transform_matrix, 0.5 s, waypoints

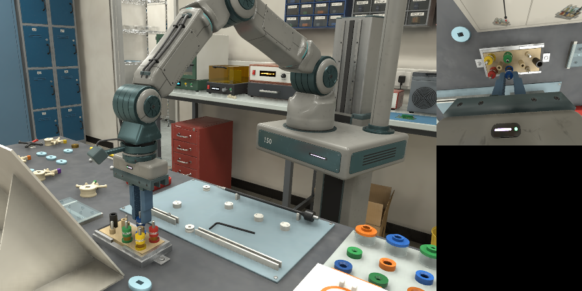R 674 110 58, 1 0 -100, 29 -96 0, 17. Camera 922 724 385, -56 -79 -27, -82 57 2
matrix: 0.958 0.288 0.008 0.674 0.288 -0.958 -0.001 0.110 0.008 0.003 -1.000 0.058; gripper: 0.017

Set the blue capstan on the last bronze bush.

matrix: 0.957 0.288 0.007 0.674 0.288 -0.958 -0.002 0.110 0.006 0.003 -1.000 0.050; gripper: 0.000
